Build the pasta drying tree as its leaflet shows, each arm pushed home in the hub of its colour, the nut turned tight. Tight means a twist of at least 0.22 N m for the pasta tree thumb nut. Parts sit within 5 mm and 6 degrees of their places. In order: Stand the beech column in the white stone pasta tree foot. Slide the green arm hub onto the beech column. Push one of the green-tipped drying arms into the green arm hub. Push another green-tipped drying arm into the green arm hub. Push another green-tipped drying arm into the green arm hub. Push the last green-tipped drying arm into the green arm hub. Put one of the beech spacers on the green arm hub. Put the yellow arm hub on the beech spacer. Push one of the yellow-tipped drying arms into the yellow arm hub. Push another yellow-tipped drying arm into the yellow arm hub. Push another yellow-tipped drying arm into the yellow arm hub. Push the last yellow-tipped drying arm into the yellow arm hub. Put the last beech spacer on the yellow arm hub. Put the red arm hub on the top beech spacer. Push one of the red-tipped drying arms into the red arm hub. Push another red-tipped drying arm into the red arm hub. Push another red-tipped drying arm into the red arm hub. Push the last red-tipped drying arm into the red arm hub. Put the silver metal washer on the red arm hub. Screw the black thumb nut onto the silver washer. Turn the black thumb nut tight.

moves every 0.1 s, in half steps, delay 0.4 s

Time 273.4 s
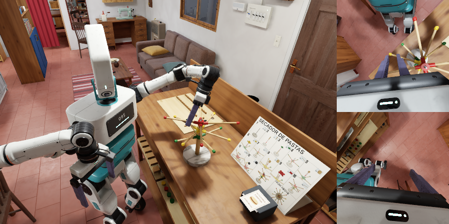C534 R437666368500600500453500412128e365614353 L532653460471594481504521598029e519617535

L565512571507446495503e486508546
L571514581507454495500e488510537
L579518591506460496500e491514531
L572528597505458498500e489518535
L557542596507454499500e487522540
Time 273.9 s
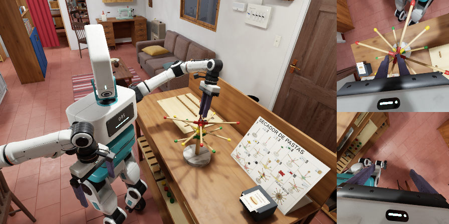C534 R437666368500600500453500412128e365614353 L552657482489596475454517587029e515620552

L543550589510450498500
L532554583509446500500
L527562585508446502503
L526568591508446502500
L527572598508444502500
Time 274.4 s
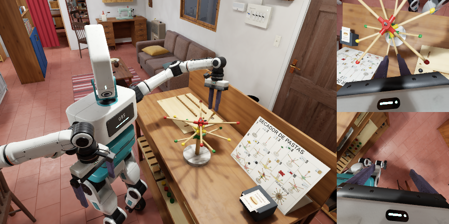C534 R437666368500600500453500412128e365614353 L569667508500598479421513560032e511626563

L526574600510448503504e479526532
L526574596510466503500e487520521
L523570592508486502500e493520514
L522570594507496504500
L523570592507500504500
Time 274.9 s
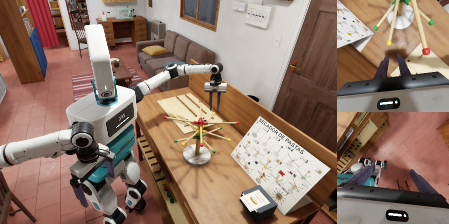C534 R437666368500600500453500412128e365614353 L575684531506599487402508517036e506635574

L523572592507500504500
L522572594507500504503
L522572589507500504500
L520570580507500504500
L514560552
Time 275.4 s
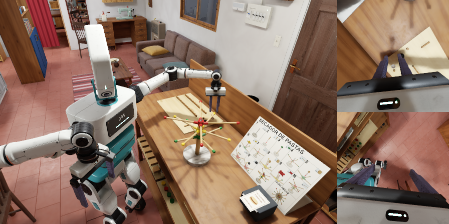C534 R437666368500600500453500412128e365614353 L582704558503600495400504506036e506641575

L508546524
L504530509
L504518502
L502510501
hold
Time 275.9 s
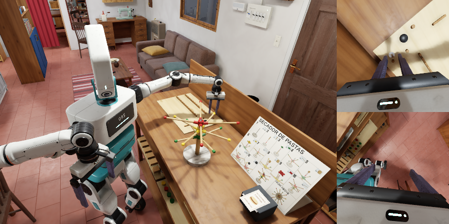C534 R437666368500600500453500412128e365614353 L586723578500600499400500506039e512647568

hold
hold
L505516498502500501500
L508532497
L505538498
L501532498
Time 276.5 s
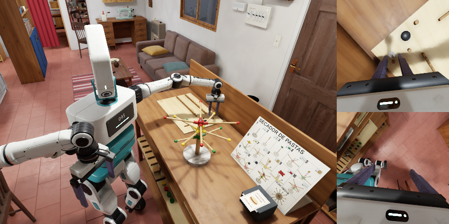C534 R437666368500600500453500412128e365614353 L586726579500600500400500506039e513648567

L500518500
L500506500
L500506500500500500497
hold
hold
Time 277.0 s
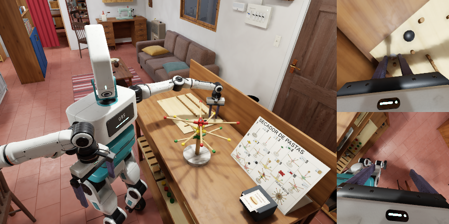C534 R437666368500600500453500412128e365614353 L587734579500600500400500506039e515653564

L500506500500500500497
hold
L502506501500500500497
hold
L502506501502500501497
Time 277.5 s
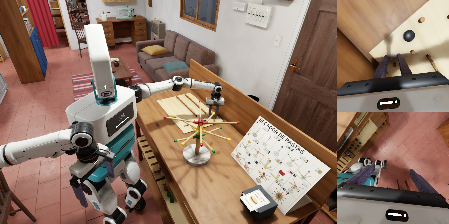C534 R437666368500600500453500412128e365614353 L587734579500600500400500506033e515653564

hold
L500506500500500500497
hold
L500506500500500500497
hold
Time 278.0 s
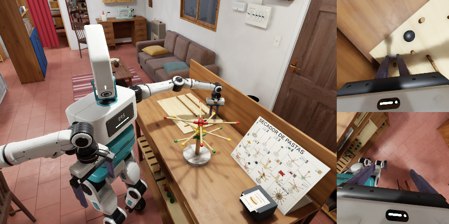C534 R437666368500600500453500412128e365614353 L587734579500600500400500506028e515653563

hold
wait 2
L499476493499502502500e497480505
L496446482499504502500e494464513
L489422459497508505500e489458513
L483412436494510508500e495460506
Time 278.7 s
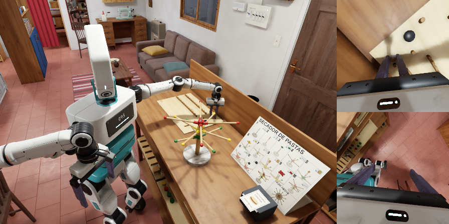C534 R437666368500600500453500412128e365614353 L587734579500600500400500506026e515653564

L482408419493512510500
L481408417493514510500
L482408415492522507500
L482414415492532503500
L486420417493544496500
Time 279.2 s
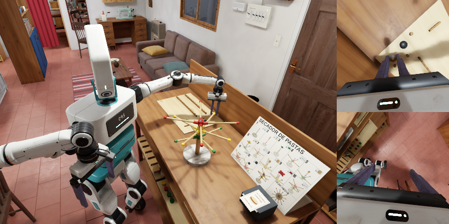C534 R437666368500600500453500412128e365614353 L584711562494600496401495515026e513642566

L489424419491556491500e496466494
L488424416490560488500
L487424415490560488500
L488430416492560489500
L488434418492558489500
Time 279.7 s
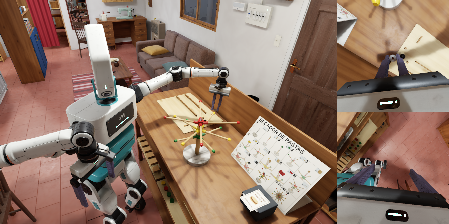C534 R437666368500600500453500412128e365614353 L581689541494599492413499549026e513633564

L484438420494552490500
L480440420500546491500e506466465
L468444412511538492500e505456455
L457448402519528489500e504456448
L448456407514516489500e500464460
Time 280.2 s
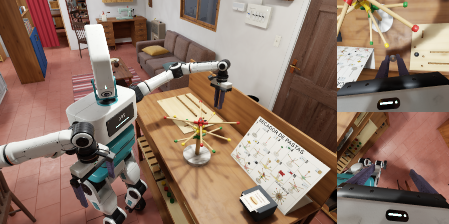C534 R437666368500600500453500412128e365614353 L577670518499599487452511587026e514626559

L441464417505508489500e496472476
L436470423498500490500e490476488
L430476425496496491500e488476492
L425492431496488498500
L423510444499484506500
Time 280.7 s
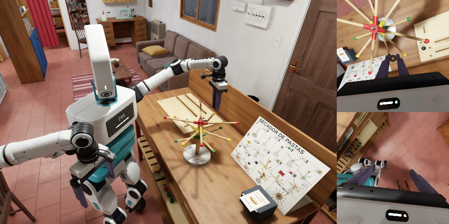C534 R437666368500600500453500412128e365614353 L563656491508600498475504597026e514615548

L443520467501486512500
L467518486503488513500
L476518495503488513500
L478518495502490510500
L484512496501494507500
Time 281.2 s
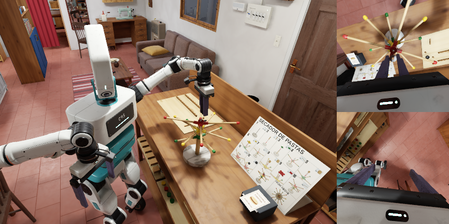C534 R437666368500600500453500412128e365614353 L546655477508600498466505594026e513611544

L490506497502496505500
L494504499
hold
hold
hold
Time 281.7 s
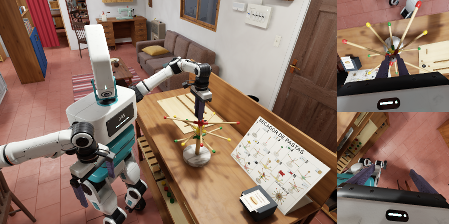C534 R437666368500600500453500412128e365614353 L541659475500600501458499591026e514612542

hold
L517506506499500502495
L529510513e502506505
L521512511498498499500e499502506
L507510504
L500508500
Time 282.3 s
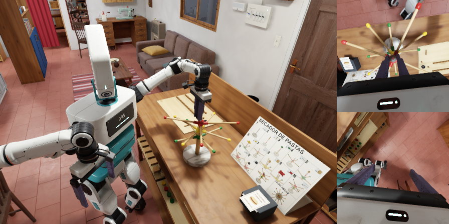C534 R437666368500600500453500412128e365614353 L543660476499600500458499591026e514613542

L500506500
L500506500
L500506500
L500504500
L500504500
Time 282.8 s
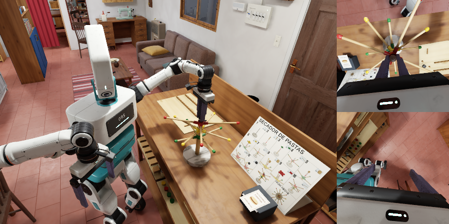C534 R437666368500600500453500412128e365614353 L545662477500600500457500590025e514613544

hold
hold
hold
L500506500
L500514500500500500510
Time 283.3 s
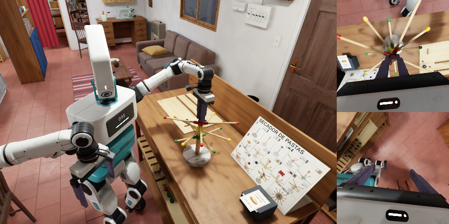C534 R437666368500600500453500412128e365614353 L545664477500600500457500590025e515614544

L500510500500500500509
hold
hold
L500496500
L500470500
L503446504500498500500
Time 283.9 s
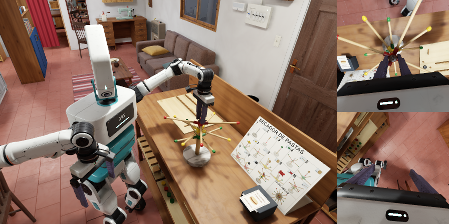C534 R437666368500600500453500412128e365614353 L545665477500600500457500590034e515615544

L513454518500484500500
L529474537500466500503e491488509
L547498557502448501500e490498524
L558514572500436500500
L563520576500432500500
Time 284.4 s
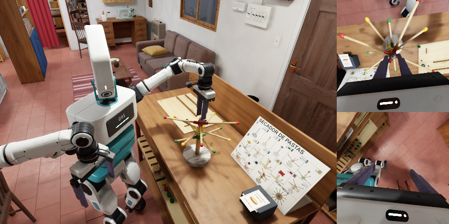C534 R437666368500600500453500412128e365614353 L546657479500600499453501588034e514612543

L560522577500430500500
L555524573501430498500e496512525
L550526570501430498503e496510521
L544528569501430498500e498514521
L538536571502430501500e496518525
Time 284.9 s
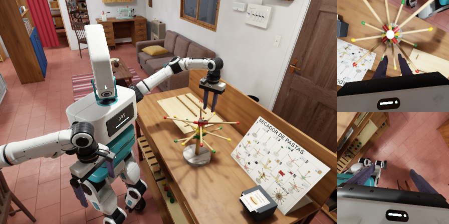C534 R437666368500600500453500412128e365614353 L561660498499600499411500546037e513615551

L531548576502430501500e495524531
L523560579501430498503e489532544
L509568576501432498500e483536552
L499572573501432498500e479538555
L496576570500430500500e478540552
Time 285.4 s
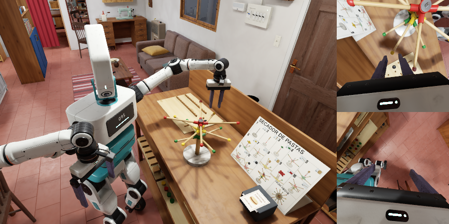C534 R437666368500600500453500412128e365614353 L572670518499600500402499479040e512620558

L495576567500430500503e479542546
L495572567500430500500e479546541
L496570565500430500500e479548537
L496572565500430500500
L495574567500430500503
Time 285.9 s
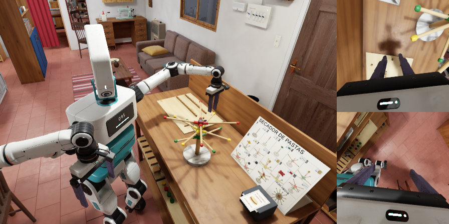C534 R437666368500600500453500412128e365614353 L573690539500600500437500422046e506631572

L495572563501432498500
L496570556500436500500
L496562538500458500500
L499550520500484500500
L500532509501496498500
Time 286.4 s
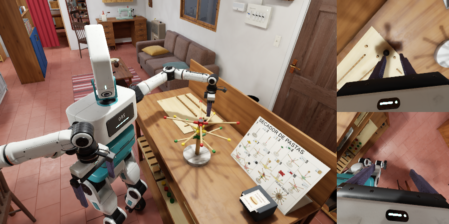C534 R437666368500600500453500412128e365614353 L571710557500600500500500400049e500642581

L500516504
L499508502500500500500
hold
hold
hold
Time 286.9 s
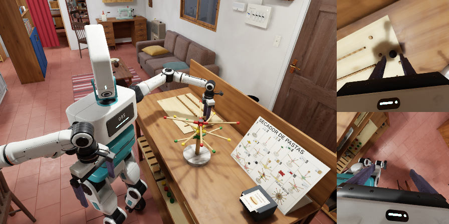C534 R437666368500600500453500412128e365614353 L571723563500600500520500402049e499646582

L503518499
L504538497
L503546499503500499500
L501540498e505512498
L500524500
hold
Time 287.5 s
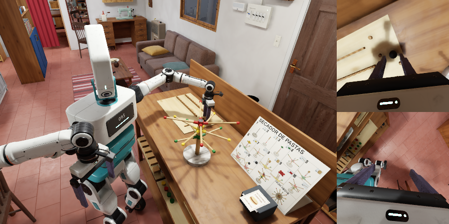C534 R437666368500600500453500412128e365614353 L571727563500600500520500402049e500646581

hold
L499500497498500499460
L499500497500500500460
L500500500500500500460
hold
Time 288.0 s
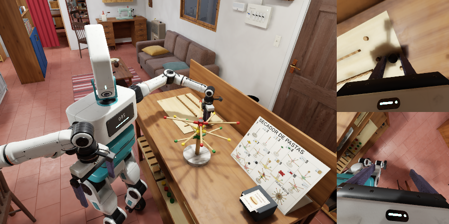C534 R437666368500600500453500412128e365614353 L571733563500600501520501402049e501648581

L500500500500500500463
hold
hold
hold
hold
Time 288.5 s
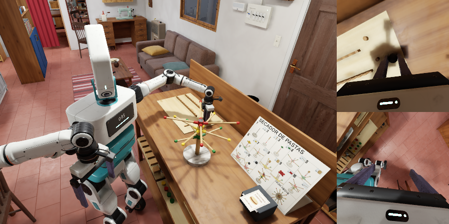C534 R437666368500600500453500412128e365614353 L571733563500600501520500402033e500648581

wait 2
L501470498
L502438492500498500500
L504420470500486500500
L505410445499474502500
L509404428499470502500
L509404424500468500500
L507404423500468500500e530458462
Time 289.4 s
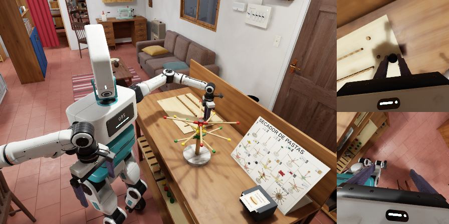C534 R437666368500600500453500412128e365614353 L572721560501600500525500403033e500646581

L507402423500468500500
L508406426500468500500
L507414428499468502500
L505422436500468500500
L503430441500470500500
